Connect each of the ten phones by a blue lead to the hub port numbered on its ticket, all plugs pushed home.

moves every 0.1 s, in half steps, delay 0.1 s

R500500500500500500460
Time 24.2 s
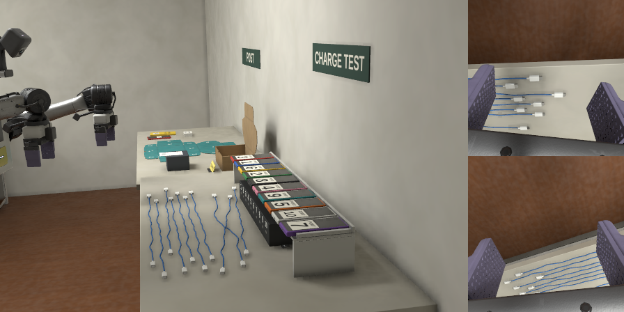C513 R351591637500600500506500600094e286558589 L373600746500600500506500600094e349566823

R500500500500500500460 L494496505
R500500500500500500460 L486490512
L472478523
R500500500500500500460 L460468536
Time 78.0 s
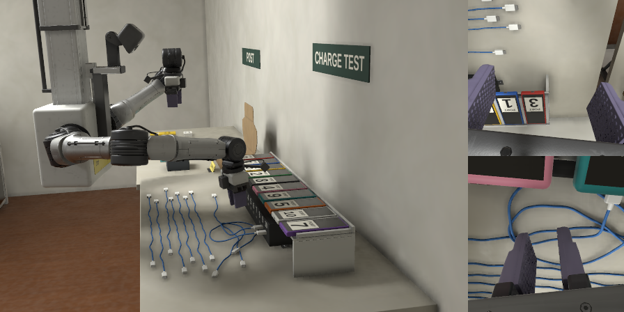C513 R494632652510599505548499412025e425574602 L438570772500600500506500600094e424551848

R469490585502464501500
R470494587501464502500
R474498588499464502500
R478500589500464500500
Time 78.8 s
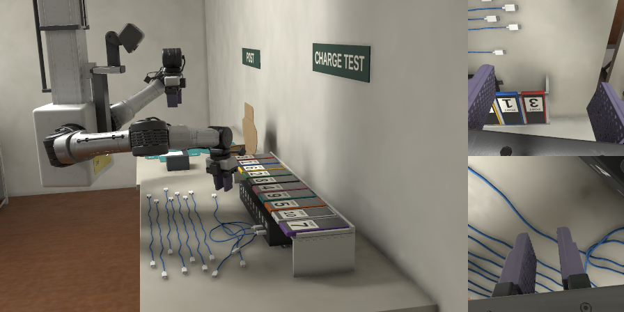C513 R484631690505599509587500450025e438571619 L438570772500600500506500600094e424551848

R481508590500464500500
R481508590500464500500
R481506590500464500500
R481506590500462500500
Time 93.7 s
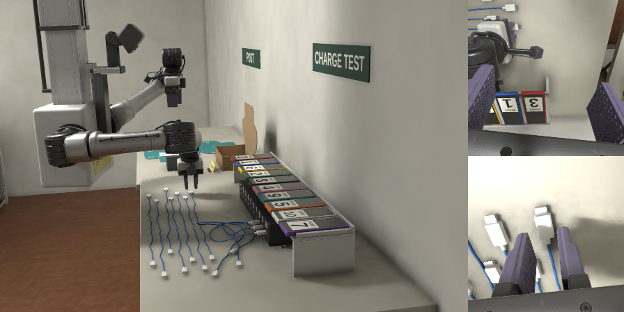C513 R451649746498599511599500516025e452582662 L438570772500600500506500600094e424551848

R501528498
hold
R500504500
hold
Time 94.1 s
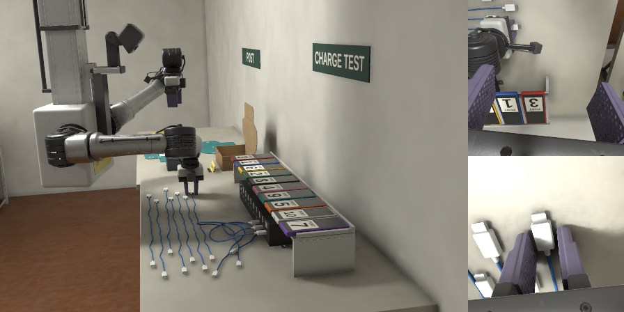C513 R452653746498599511599500516025e452585662 L438570772500600500506500600094e424551848

R500500500500500500475
hold
hold
hold
hold
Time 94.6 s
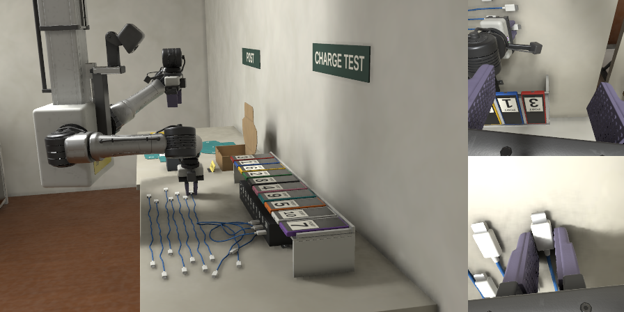C513 R452653746498599511599500516016e452585662 L438570772500600500506500600094e424551848

hold
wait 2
R498486499
R497472495
R501458482500508500500
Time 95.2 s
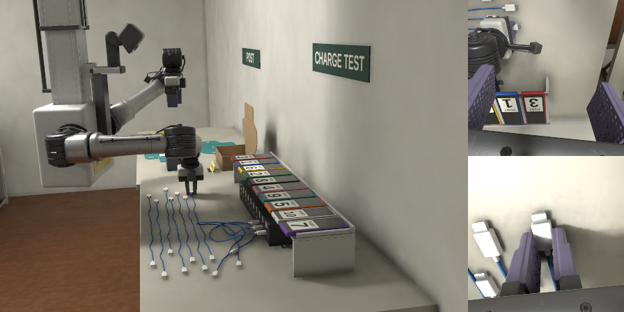C513 R451651746498599511599500516016e452583662 L438570772500600500506500600094e424551848

R506450466500518500500
R510446447500526500500e490456443
R516448432500534500500
R519452422498538499500
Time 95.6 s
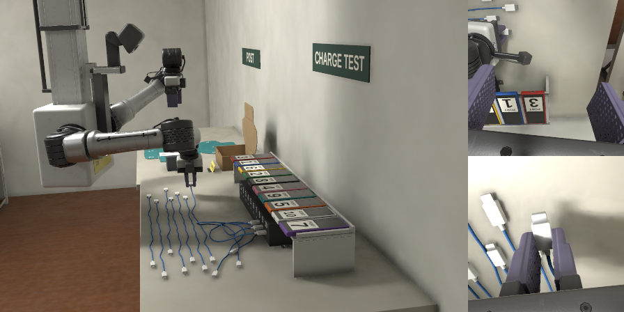C513 R453640737500599511600500501016e450575650 L438570772500600500506500600094e424551848

R518460420498538501500
R518468418500536500500
R518476418500536500500
R517486415500538500500
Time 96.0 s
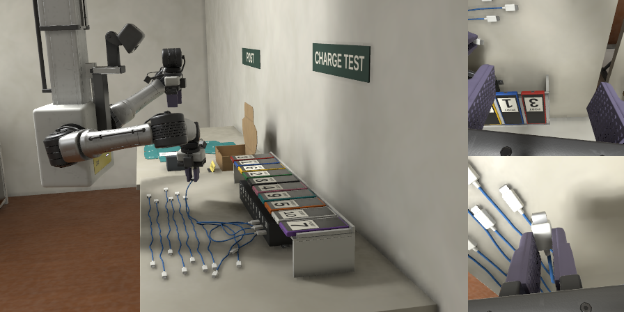C513 R457632719503599511596500473016e444570633 L438570772500600500506500600094e424551848

R516496413499538502500e463490427
R516504411499536502500
R515506408500536500500
R515508408498538499500
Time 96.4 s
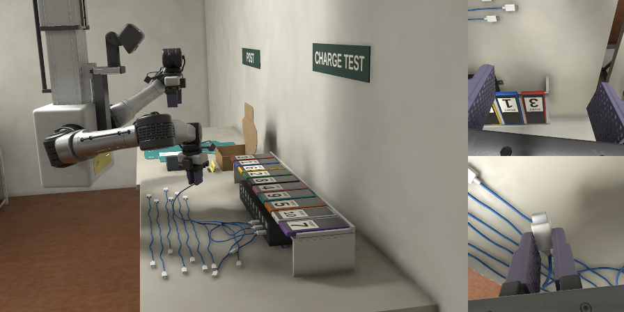C513 R460631700505599510585500447016e436569616 L438570772500600500506500600094e424552848

R515508408498538499500
R517508409500536500500
R519510410500536500500e451506441
R519512414500538500500e454504451
